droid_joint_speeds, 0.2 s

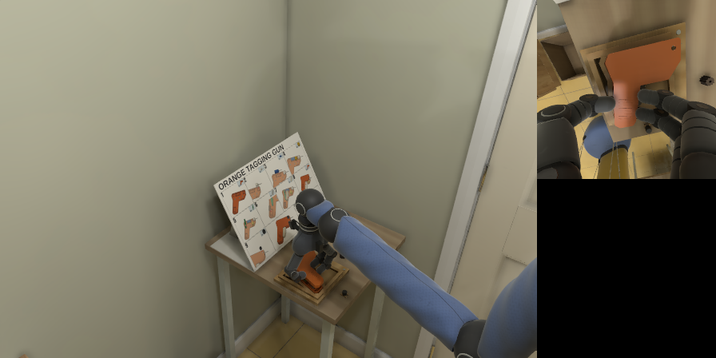R joints 8 7 30 92 -2 -102 97, 617 -600 48, -3 -4 -100, -58 -81 5, 31, tips 0 -28 159, 15 25 160, -15 25 160. Torso joints 931. Base. Camera 372 378 1056, 30 -78 -56, -94 -35 -1

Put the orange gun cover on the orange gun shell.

[-0.01, -0.02, 0.02, 0.02, -0.20, 0.02, 0.13, 0.90, 0.000, 0.000, 0.000, 0.000, 0.000, 0.000, 0.000, 0.000, 0.000, 0.001, 0.000, 0.000, 0.00]
